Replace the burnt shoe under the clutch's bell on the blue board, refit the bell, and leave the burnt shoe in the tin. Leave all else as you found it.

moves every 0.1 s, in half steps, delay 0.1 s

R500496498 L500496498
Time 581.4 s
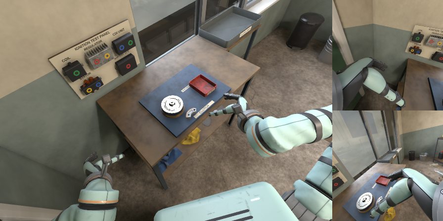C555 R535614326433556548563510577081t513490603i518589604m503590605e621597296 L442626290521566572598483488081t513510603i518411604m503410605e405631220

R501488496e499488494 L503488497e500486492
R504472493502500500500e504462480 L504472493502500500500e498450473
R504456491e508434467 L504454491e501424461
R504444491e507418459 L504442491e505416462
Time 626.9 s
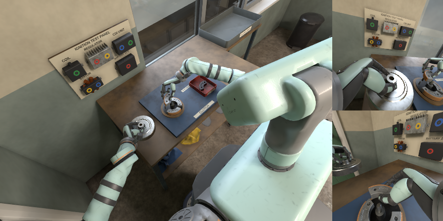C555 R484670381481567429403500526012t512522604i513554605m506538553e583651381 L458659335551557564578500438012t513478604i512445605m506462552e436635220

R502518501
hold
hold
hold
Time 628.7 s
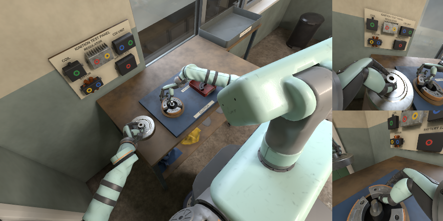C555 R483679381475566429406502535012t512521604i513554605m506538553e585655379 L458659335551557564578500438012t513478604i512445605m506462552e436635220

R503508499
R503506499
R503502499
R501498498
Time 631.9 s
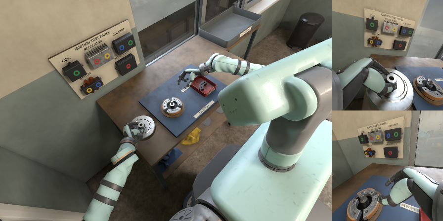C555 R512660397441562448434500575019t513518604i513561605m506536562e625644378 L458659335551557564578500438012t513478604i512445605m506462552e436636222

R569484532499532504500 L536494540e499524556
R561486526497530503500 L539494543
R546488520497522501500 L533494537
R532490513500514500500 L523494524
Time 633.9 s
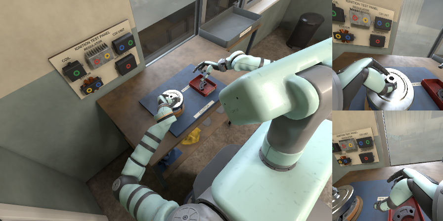C555 R528657406427559466458501591040t512503604i513576605m506536562e639640371 L492666376551558564578500438012t513478604i512445605m506462552e454655269

L498516495
L500512496e500502500
L500512496e500502500
L499512497e503504499
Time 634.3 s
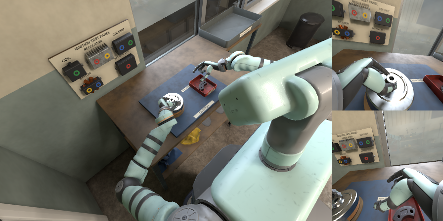C555 R528657406427559466458501591040t512503604i513576605m506536562e639640371 L492671376551558564578500438012t513478604i512445605m506462552e454657268

L499512497e503504499
L500512496e503504497
L500512496e505506498
L501504496e502502501
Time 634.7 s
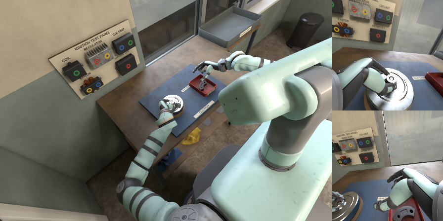C555 R528657406427559466458501591040t512503604i513576605m506536562e639640371 L492675376551558564578500438012t513478604i512445605m506462552e455658267

L501498496
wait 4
R500496496
hold
hold
hold
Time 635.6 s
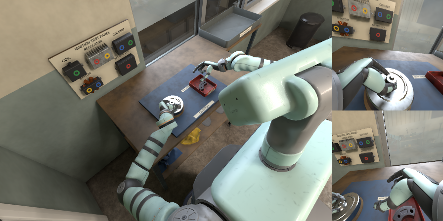C555 R528657405427559466458501591040t512503604i513576605m506536562e639640371 L492675376551558564578500438013t513479604i513445605m506462552e455659267

Lt502485496i503515495
Lt499500500i500501500
Lt500501500i500499500
L498494495t500501500i499499500
L489482485t500501500i500498500
L478468470t500502500i500498500
L468452457t500507500i500492500m500501504
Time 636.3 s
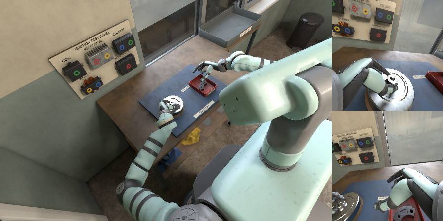C555 R528657405427559466458501591040t512503604i513576605m506536562e639640371 L490673374551558564578500438016t513481604i512442606m506462552e452657264

L462442450t500512500i500487500m500502506
L461436448t500516500i500484500m500501507e452458457
L462436448t500516500i500484500m499500505e454452458
L469448458t500511500m499500504e467460465
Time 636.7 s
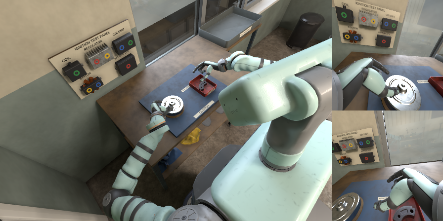C555 R528657405427559466458501591040t512503604i513576605m506536562e639640371 L483663365551558564578500438032t513491604i512430606m506464558e445652257

L480464470e477472476
L489478485m500500502
hold
hold
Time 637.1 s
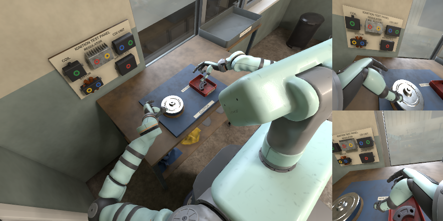C555 R528657405427559466458501591040t512503604i513576605m506536562e639640371 L478654358551558564578500438048t513502604i512420606m505464562e440645252

hold
hold
hold
hold
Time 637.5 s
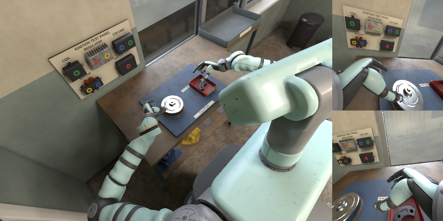C555 R528657405427559466458501591040t512503604i513576605m506536562e639640371 L478655359551558564578500438048t513502604i512420606m505464562e440645252

hold
hold
hold
hold
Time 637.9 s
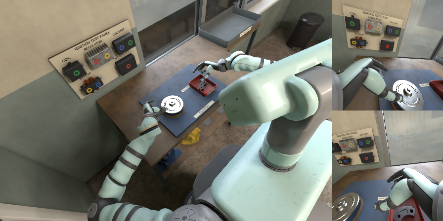C555 R528657405427559466458501591040t512503604i513576605m506536562e639640371 L478655359551558564578500438048t513502604i512420606m505464562e440645252

done
